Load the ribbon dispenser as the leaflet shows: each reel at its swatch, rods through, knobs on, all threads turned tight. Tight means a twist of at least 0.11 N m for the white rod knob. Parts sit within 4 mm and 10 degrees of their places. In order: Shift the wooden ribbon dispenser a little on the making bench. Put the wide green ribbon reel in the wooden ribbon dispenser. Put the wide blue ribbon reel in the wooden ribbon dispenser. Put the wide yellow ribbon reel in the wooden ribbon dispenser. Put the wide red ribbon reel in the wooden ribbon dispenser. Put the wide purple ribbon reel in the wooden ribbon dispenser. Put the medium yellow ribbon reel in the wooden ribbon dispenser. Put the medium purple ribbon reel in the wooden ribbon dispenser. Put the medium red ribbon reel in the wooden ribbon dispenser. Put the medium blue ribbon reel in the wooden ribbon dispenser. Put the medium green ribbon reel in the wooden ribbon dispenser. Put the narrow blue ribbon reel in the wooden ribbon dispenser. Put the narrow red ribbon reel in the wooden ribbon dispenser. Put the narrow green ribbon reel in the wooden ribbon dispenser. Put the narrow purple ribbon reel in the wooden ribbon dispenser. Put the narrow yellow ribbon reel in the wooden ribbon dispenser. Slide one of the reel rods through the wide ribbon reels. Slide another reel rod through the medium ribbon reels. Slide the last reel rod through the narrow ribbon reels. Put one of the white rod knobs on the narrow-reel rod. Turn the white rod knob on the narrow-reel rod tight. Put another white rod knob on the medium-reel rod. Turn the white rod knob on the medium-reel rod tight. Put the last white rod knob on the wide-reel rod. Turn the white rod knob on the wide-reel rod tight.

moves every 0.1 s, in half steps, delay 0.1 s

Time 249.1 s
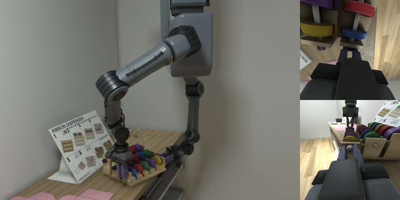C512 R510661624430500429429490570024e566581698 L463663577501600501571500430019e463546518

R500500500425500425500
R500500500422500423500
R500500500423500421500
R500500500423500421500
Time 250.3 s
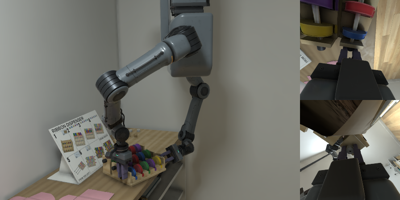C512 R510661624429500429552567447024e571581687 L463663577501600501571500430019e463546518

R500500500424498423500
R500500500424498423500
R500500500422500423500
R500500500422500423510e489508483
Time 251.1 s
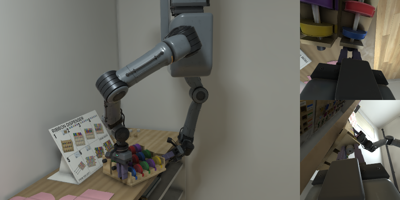C512 R509661624429500429550429450031e567585678 L463663576501600501571500430019e463546518

hold
R502500499500500500500
hold
R500500500
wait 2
R500500500533500534500
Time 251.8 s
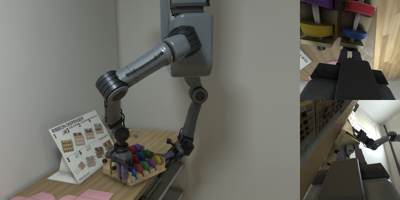C512 R510661624429500429549428451031e567585678 L463663577501600501571500430019e463546518

R500500500565500567500
R500500500578500577500
R500500500578500577500
R500500500578500577500
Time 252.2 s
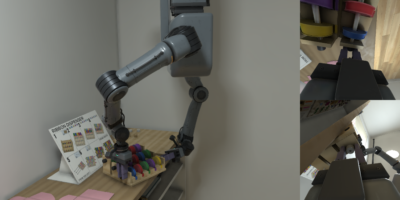C512 R510661623429500429570486430031e569583683 L463663577501600501571500430019e463546518

R501500502578500577500
R500500500576500577500
R500500500577500579500
R500500500578500577500
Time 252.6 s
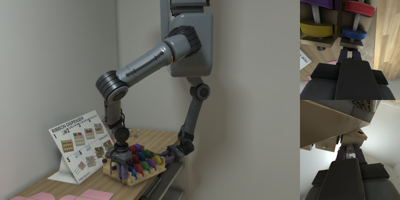C512 R510661623430500429554564446031e571582688 L463663577501600501571500430019e463546518

R500500500578500577500
R500500500578500577500
R500500500576500577500
R502500499576500577500
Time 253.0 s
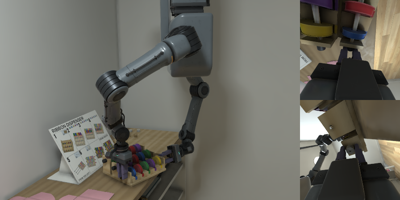C512 R509661623430500429503600497031e571580692 L463663577501600501571500430019e463546518

R500500500578502577500
R500500500578502577500
R500500500578500577500
R498500501578500577500
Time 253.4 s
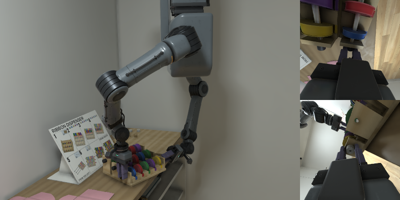C512 R510661623429500429449570550031e570580696 L463663577501600501571500430019e463546518

R500500500579500578469
R502502499579500578500
R500500500571500571484
R498500501543500543500
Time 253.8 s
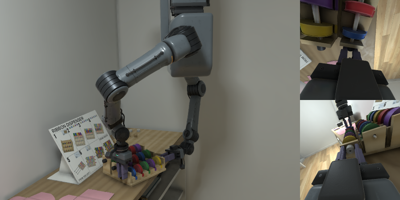C512 R510661623430500429429494570030e566580698 L463663577501600501571500430019e463546518

R500500500515500516500
hold
R500500500493500494500
R500500500465500467500
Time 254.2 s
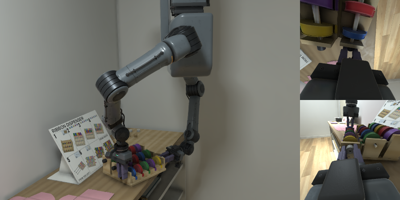C512 R510661623430500429431476568024e566581698 L463663577501600501571500430019e463546518

R500500500438500436500
R500500500425500425500
R500500500422500423500
R500500500424500423500
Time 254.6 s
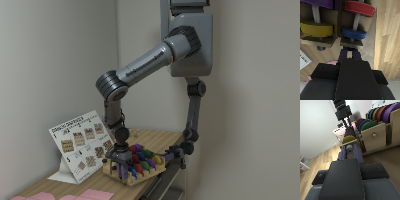C512 R510661623430500429435541564024e569580696 L463663577501600501571500430019e463546518

R500500500424500423500
R500500500421500422500
R500500500421500422500e506500489
R500500500424500423500
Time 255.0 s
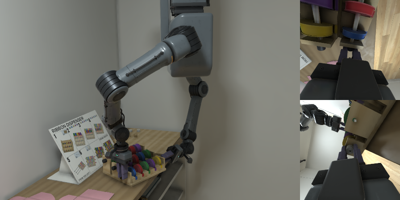C512 R509661623429500429478595521024e571580693 L463663577501600501571500430019e463546518

R500500500424500423500
R500500500424500423500
R500500500424500423500
R500502500422500423500
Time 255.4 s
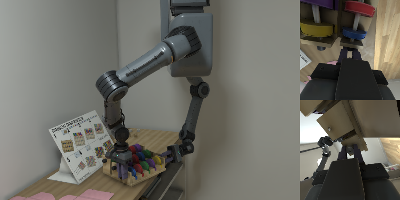C512 R509661623429500429535587465024e572581689 L463663577501600501571500430019e463546518

R500502500421500422500
R500500500423498421500
R500500500424498423500
R500500500422500423500
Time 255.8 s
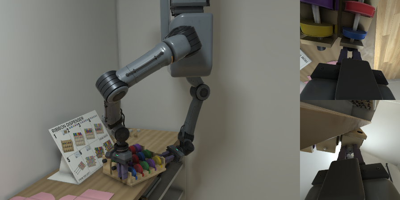C512 R509661623429500429569521431024e570583683 L463663577501600501571500430019e463546518

R500500500422500423510
R500500500422500423507
R500500500428500428500
R500500500456500455500
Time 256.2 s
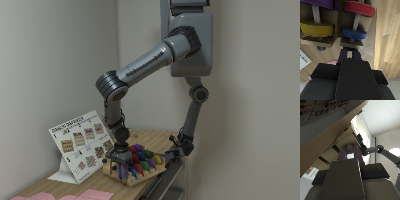C512 R509661623429500429558442442024e567585678 L463663577501600501571500430019e463546518

R502500499485500484500
R500500500497500499500
hold
hold
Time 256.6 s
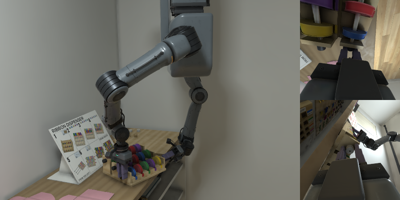C512 R510661623429500429549428451031e566585678 L463663577501600501571500430019e463546518

hold
R500500500533500534500
R498500501567500566500e517488526
R501500502578500577500
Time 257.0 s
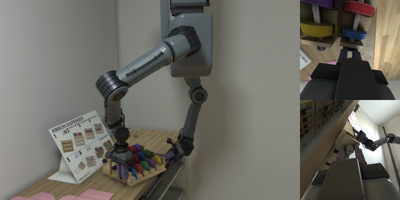C512 R509662623429500429560447440031e568584680 L463663577501600501571500430019e463546518

R503500501578500577500
R500500500576500577500
R499498498576500577500
R500500500578500577500
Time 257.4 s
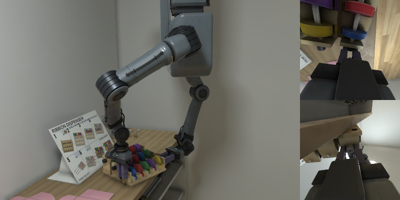C512 R510661623430500429568527432031e570582686 L463663577501600501571500430019e463546518

R500500500578500577500
R500500500578500577500
R500500500576500577500
R500500500576500577500
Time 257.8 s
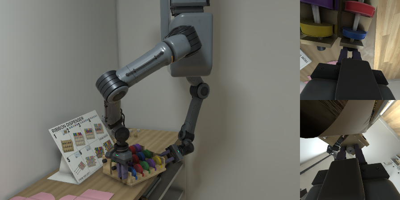C512 R510661623430500429531590469031e571580690 L463663577501600501571500430019e463546518

R500500500579500578500
R500500500579502578500
R500500500578502577500
R500500500578500577500
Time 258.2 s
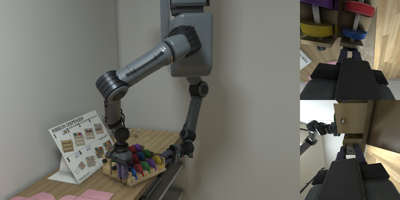C512 R510661623429500429473593526031e570580694 L463663577501600501571500430019e463546518

R500502500578500577469
R498500501576500577500
R500500500571500571484
R500500500546500544500
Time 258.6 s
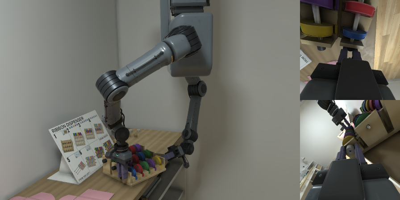C512 R510661624430500429433535566024e568580697 L463663577501600501571500430019e463546518

hold
hold
R500500500494500496500
R500500500468500470500
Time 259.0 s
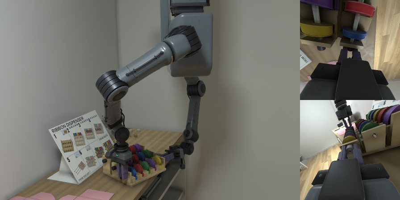C512 R510661623430500429430518569023e567580697 L463663577501600501571500430019e463546518

R500500500442500441500
R500500500430500427500
R500500500427500426500
R500500500426500428500
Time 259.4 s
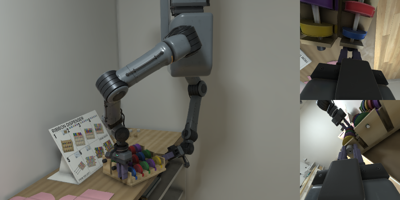C512 R510661623430500429450571549023e570580695 L463663577501600501571500430019e463546518

R500500500426500428500
R500500500428500428500
R500500500428500428500
R500500500428500428500
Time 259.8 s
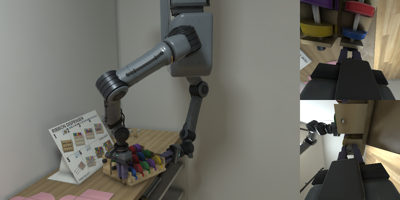C512 R510661624429500429501600499023e571580691 L463663577501600501571500430019e463546518

R502500499428500428500
R502500499425500426500e500506485
R500500500425500426490
R500500500425500426500
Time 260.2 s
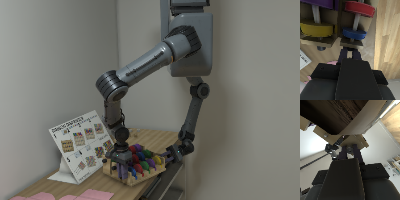C512 R510661624429500429550570450023e571582687 L463663577501600501571500430019e463546518

R500500500429500429500
R500500500446500446490
R500500500468500468500
R499500498485500484500
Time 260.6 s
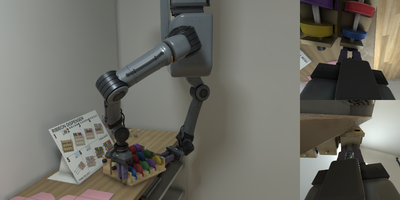C512 R510661624429500429570515430025e570583684 L463663577501600501571500430019e463546518

hold
hold
hold
hold
R499500498473500474500
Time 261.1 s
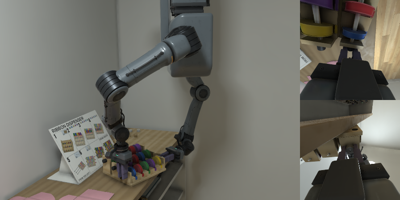C512 R510661624429500429570509430024e570583683 L463663577501600501571500430019e463546518

R499500498451500453500
R499500498464500465500
hold
hold
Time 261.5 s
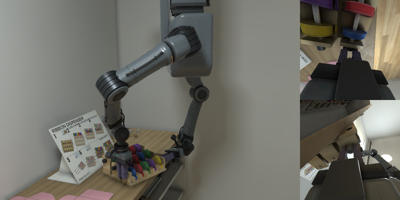C512 R510661624429500429569477431023e569584681 L463663577501600501571500430019e463546518

R500500500497500499510 L500500500500500500517
hold
hold
hold
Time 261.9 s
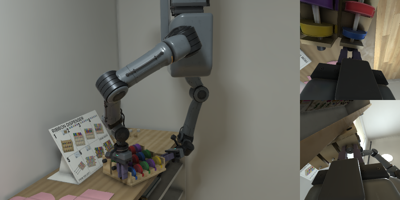C512 R510661623429500429569476431032e569584681 L463663577501600501571500430030e463546518

R500500500
hold
R501500502502498499500
R508500510507494501500
R521498520514490503500 L500500500
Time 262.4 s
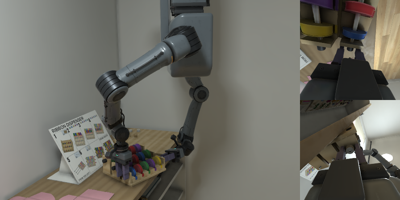C512 R510661624430500429569477432033e570583682 L463663577501600501571500430036e463546518

R535486533521482504500
R540472546526478505500
R526472565528476506500
R507478577528476506509e527458567 L500498500
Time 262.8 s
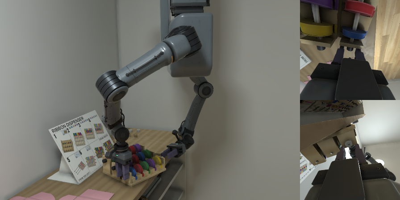C512 R517657632440511421579490439033e581575691 L463663577501600501571500430036e463546518

R485488588528476506500 L497488499
R477496593528476506500 L495476498
R471500595528476506500 L491462499
R469500596528476506500 L487454505
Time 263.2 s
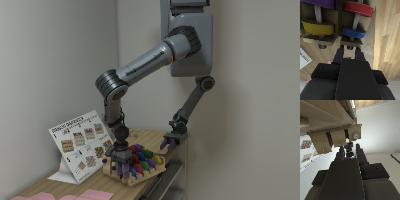C512 R514655652455527415589506455042e579569707 L462660576501600501571500430036e462543516

R469500596528476506500 L476458520e482474514
R469502596528476506500 L461466537
R470502598528476506500 L452474552498500501500
R470500598528474506500 L450480552
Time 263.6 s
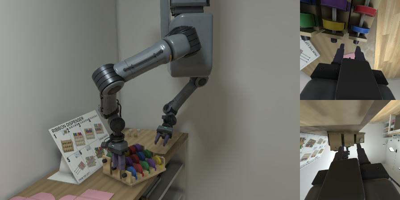C512 R507656673469544416595518474042e571564721 L456651582501600501571500430036e458539522

R472500597528476506500 L464496540
R469502594530476505500 L482510520
R472502593529476503500 L496510506
R469500596528476506500 L496504501
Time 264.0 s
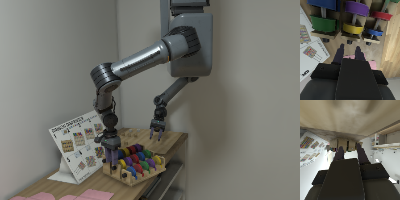C512 R501656694482561423597525498042e560558733 L449651589501600500571500430036e457540529

R472502597528476506500
R471502595530476505500
R471502595530476505500
R471502595528476506500
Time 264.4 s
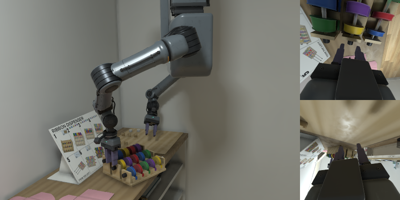C512 R494656716492576436594527521042e548551742 L449651589500600500571500430036e457540529

R471500595528476506500
R472500597530476505500
R472502597530476505500
R469502596530474505500
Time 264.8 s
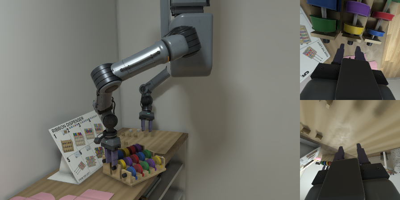C512 R488656737499588453587524543042e538546746 L449651589500600500571500430036e457540529

R469502596530476505500
R471500595530476505500
R473500595530476505500
R469502596530476505500
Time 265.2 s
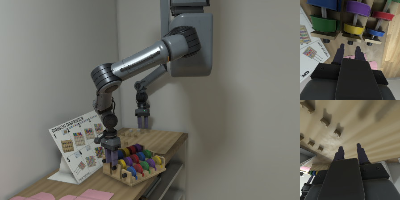C512 R482656758502596473576516564042e529544747 L449651589500600500571500430036e457540529

R469502596530476505500
R472504593528476506500
R480514573521482504500
R484526547516488502500
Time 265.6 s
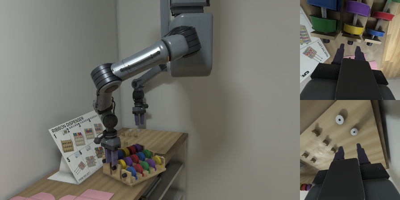C512 R476657779501600494563504578042e522545746 L449651589500600500571500430036e457540529

R492530523509494501500
R496526506
R500516500
R499508498
